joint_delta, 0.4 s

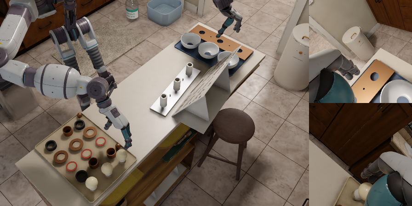R joints 106 46 -93 92 53 -61 41, 857 -239 108, 4 -21 -98, 98 21 0, 119, tips 21 -14 152, 30 130 154, 6 130 155. L joints 118 68 -96 89 64 -101 102, 708 609 208, -7 -11 -99, -8 -99 12, 119, tips 21 14 152, 30 -129 154, 6 -130 155. Torso joints 491. Camera 1558 -551 1267, -50 38 -78, 60 80 0

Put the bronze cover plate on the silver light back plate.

R500500500499500500499500t500500500i500500500m500500500 L447556492516447508610500t500500500i500499499m500500499
